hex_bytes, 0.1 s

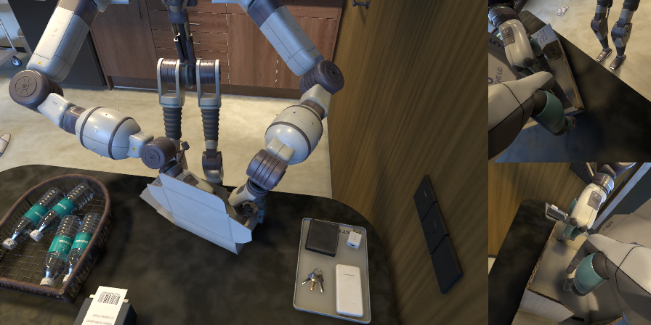R -122 883 671, 14 98 -11, 78 -17 -60, 4, tips 22 40 153, 24 75 155, 9 54 92. L 32 867 641, 32 94 -11, 89 -34 -30, 5, tips 21 -40 152, 25 -74 151, 8 -57 80. Base. Camera 910, 0 70 72, 100 0 0

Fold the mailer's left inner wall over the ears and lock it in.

800800800800800800D818008008008008008008008008007F180D7E287E7EE836ECF8017E47FC800800800800800800800800800
